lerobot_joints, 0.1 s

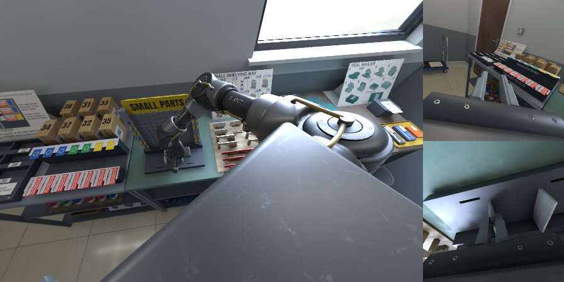R joints 73 12 -123 86 -60 -33 19, 513 -181 58, 29 -19 -94, 54 84 0, 10. L joints -35 30 -24 115 53 5 20, 348 406 195, 96 29 0, 29 -96 0, 26. Torso joints 931. Base. Head -41 56. Camera 104 -47 795, 42 -37 -83, -65 -76 0
{"right_j1.pos": 73.3, "right_j2.pos": 12.3, "right_j3.pos": -122.7, "right_j4.pos": 85.9, "right_j5.pos": -59.7, "right_j6.pos": -33.1, "right_j7.pos": 19.1, "right_grip.pos": 9, "left_j1.pos": -35.3, "left_j2.pos": 29.7, "left_j3.pos": -24.2, "left_j4.pos": 115.2, "left_j5.pos": 53.2, "left_j6.pos": 5.4, "left_j7.pos": 19.8, "left_grip.pos": 23, "t1.pos": 931.4, "forward.pos": 0.0, "left.pos": 0.0, "turn_left.pos": 0.0, "pan.pos": -40.9, "tilt.pos": 55.8}

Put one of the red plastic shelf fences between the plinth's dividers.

{"right_j1.pos": 74.4, "right_j2.pos": 12.6, "right_j3.pos": -122.0, "right_j4.pos": 88.5, "right_j5.pos": -62.0, "right_j6.pos": -33.3, "right_j7.pos": 21.4, "right_grip.pos": 24, "left_j1.pos": -35.3, "left_j2.pos": 29.7, "left_j3.pos": -24.2, "left_j4.pos": 115.2, "left_j5.pos": 53.2, "left_j6.pos": 5.4, "left_j7.pos": 19.8, "left_grip.pos": 23, "t1.pos": 931.6, "forward.pos": -0.3, "left.pos": 0.0, "turn_left.pos": 0.0, "pan.pos": -40.9, "tilt.pos": 55.8}
